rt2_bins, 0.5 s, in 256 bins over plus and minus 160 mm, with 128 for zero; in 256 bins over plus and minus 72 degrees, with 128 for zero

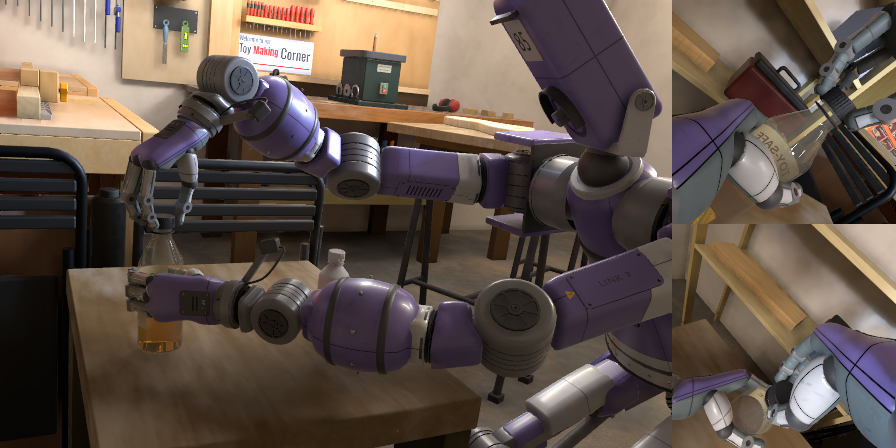R 757 -200 192, 0 0 -100, 94 35 0, 27, tips 15 23 124, 21 64 125, 4 66 125, -13 60 122. L 761 -232 97, 17 -98 -11, -99 -17 -1, 29, tips 15 -21 124, 21 -70 125, 4 -58 124, -12 -66 121. Camera 924 650 410, -44 -87 -23, -90 43 11

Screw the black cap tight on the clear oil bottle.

0 130 127 127 128 128 43 228 128 131 127 128 125 127 128 125 128 128 128 128 128 128 128 128 128 128 219 128 128 128 128 128 128 128 128 128 128 128 128
